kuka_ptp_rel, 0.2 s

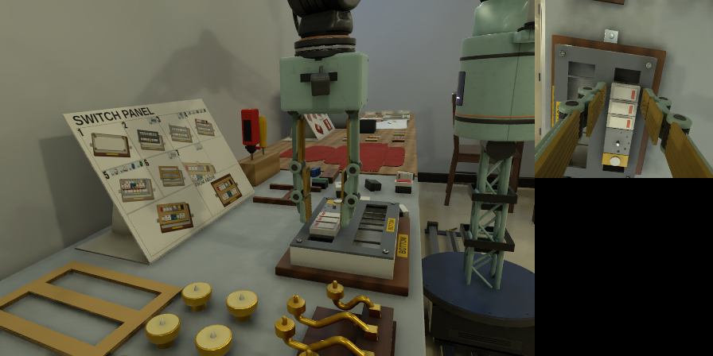R joints -68 76 53 0 50 -22, 413 959 96, 0 0 -100, 100 1 0, 54. Torso joints 344. Base. Camera 284 1505 304, 38 -89 -26, -92 -38 -5

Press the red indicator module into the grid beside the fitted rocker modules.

PTP_REL {A1 0.23, A2 -3.89, A3 8.42, A4 -0.01, A5 -4.49, A6 -0.23}
